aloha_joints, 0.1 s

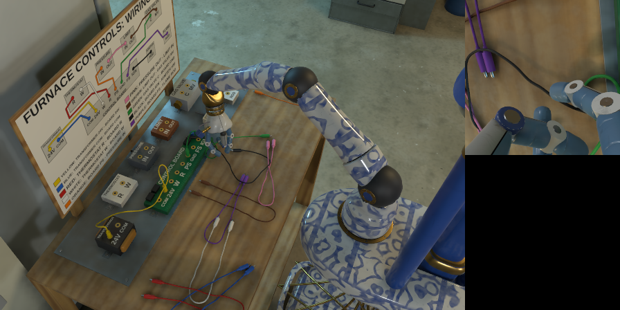R joints 22 56 15 67 -1 79 30, 557 -85 890, -30 25 -92, 69 -61 -39, 26, tips 0 29 102, 15 8 147, -15 8 146. Torso joints 538. Base. Camera 127 798 2071, 26 -58 -77, -91 -42 1
[0.391, 0.975, 0.256, 1.166, -0.025, 1.372, 0.526, 0.18, 0.000, 0.029, 0.102, 0.015, 0.008, 0.147, -0.015, 0.008, 0.146, 0.538, 0.000, 0.000, 0.000]

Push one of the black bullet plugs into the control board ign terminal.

[0.401, 1.002, 0.257, 1.204, -0.010, 1.346, 0.520, 0.18, 0.000, 0.029, 0.102, 0.015, 0.008, 0.146, -0.015, 0.009, 0.146, 0.538, 0.000, 0.000, 0.000]
